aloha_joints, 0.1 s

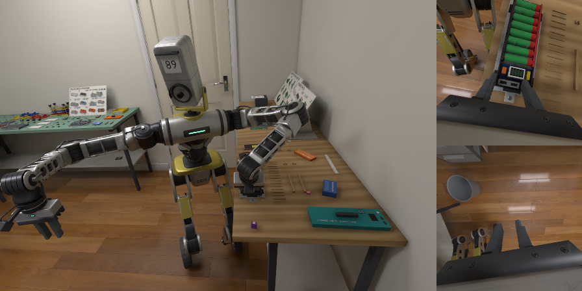R joints 63 88 -51 88 -91 102 10, 361 -539 92, -1 0 -100, -17 -99 0, 27. L joints 109 30 -119 104 -55 92 43, 320 155 42, -51 20 -84, 36 93 0, 53. Torso joints 310. Base. Camera 969 -100 612, -87 19 -46, 26 96 -9
[1.898, 0.525, -2.070, 1.819, -0.957, 1.605, 0.742, 0.48, 1.098, 1.532, -0.896, 1.541, -1.597, 1.778, 0.172, 0.24, 0.310, 0.000, 0.000, 0.000]

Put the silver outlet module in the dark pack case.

[1.901, 0.526, -2.068, 1.817, -0.954, 1.611, 0.740, 0.52, 1.098, 1.532, -0.895, 1.541, -1.597, 1.778, 0.172, 0.24, 0.311, 0.000, 0.000, 0.000]
